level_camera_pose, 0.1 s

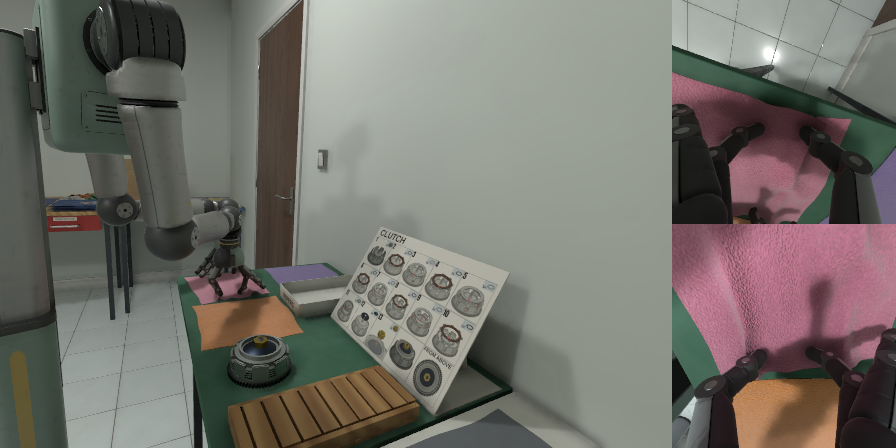R -310 440 1024, 1 100 1, 89 -1 46, 43, tips 0 -29 145, 23 102 130, 0 32 147, -23 102 129. L -373 440 1200, -1 100 -1, 73 1 68, 39, tips 0 27 144, 23 -100 132, 0 -30 146, -23 -103 129. Base. Camera 458, 1 19 98, 100 -7 0
R422610506501600501589499546043t500500500i500500500m500500500r500500500 L407610550499600499573501568039t500500500i500500500m500500500r500500500 B500500500

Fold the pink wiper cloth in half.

R421611505500600500589500546052t500491502m500500501 L408611551500600499573501568058t500514502i500496497m500496501
